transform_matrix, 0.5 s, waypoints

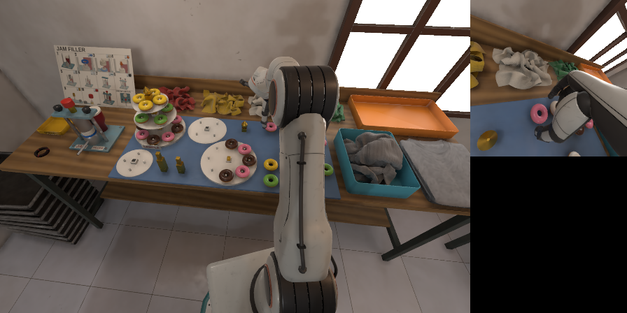R 740 -218 71, -1 1 -100, 51 -86 -1, 56, tips 21 13 177, 22 119 178, 9 61 105, -14 57 94, -30 55 85. Base. Camera 17 138 726, 63 -15 -76, -23 -97 0
matrix: 0.862 0.506 -0.008 0.740 0.506 -0.862 0.009 -0.218 -0.002 -0.012 -1.000 0.071; gripper: 0.056; thumb: 0.021 0.013 0.177; index: 0.022 0.119 0.178; middle: 0.009 0.061 0.105; ring: -0.014 0.057 0.094; little: -0.030 0.055 0.085
base: 0.000 0.000 0.000

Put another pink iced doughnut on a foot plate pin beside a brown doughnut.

matrix: 0.866 0.500 -0.014 0.740 0.500 -0.866 0.006 -0.217 -0.009 -0.012 -1.000 0.040; gripper: 0.032; thumb: 0.021 0.030 0.177; index: 0.021 0.103 0.178
base: 0.000 0.001 0.000
